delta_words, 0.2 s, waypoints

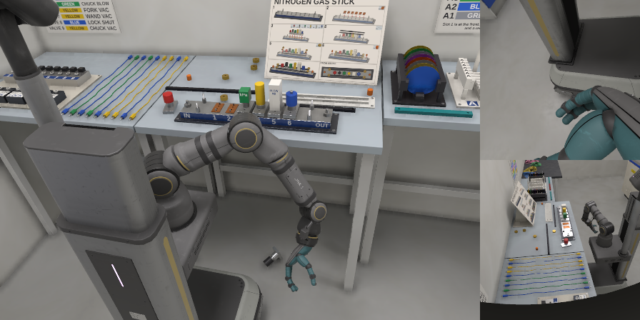R 93 950 611, 22 52 -83, -76 62 18, 56, tips 13 5 104, 17 74 105, 3 73 105. Base. Camera 1509, -6 62 79, 100 9 0

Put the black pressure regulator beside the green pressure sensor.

R down 25 close 1t500500500i501501500m500500500 B500500500
